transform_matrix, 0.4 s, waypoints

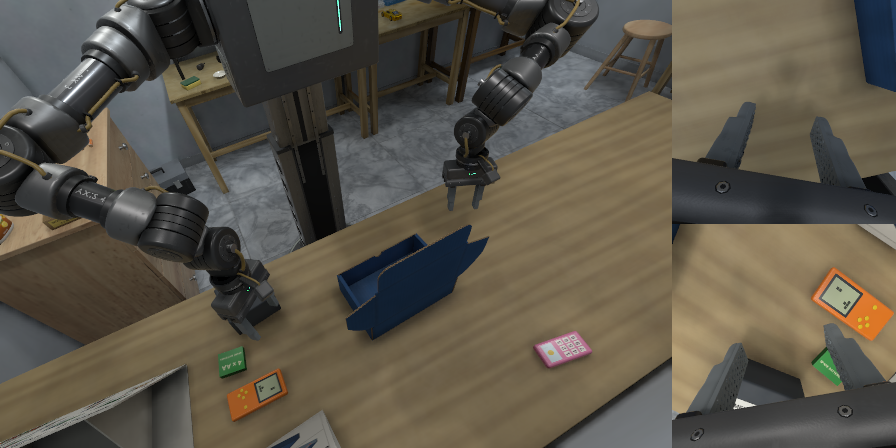R 496 -319 150, 21 9 -97, 71 -70 9, 69. L 443 235 130, 14 -7 -99, -45 -89 0, 50. Base. Camera 849 -246 762, -62 20 -76, 43 89 -11
right matrix: 0.673 0.709 0.209 0.496 0.709 -0.699 0.088 -0.319 0.209 0.089 -0.974 0.150; gripper: 0.069
left matrix: 0.881 -0.451 0.140 0.443 -0.446 -0.893 -0.065 0.235 0.155 -0.005 -0.988 0.130; gripper: 0.050
base: 0.000 0.000 0.000

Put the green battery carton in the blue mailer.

right matrix: 0.294 0.955 0.045 0.488 0.955 -0.295 0.030 -0.444 0.042 0.034 -0.999 0.107; gripper: 0.081
left matrix: 0.883 -0.450 0.136 0.444 -0.446 -0.893 -0.062 0.234 0.149 -0.006 -0.989 0.130
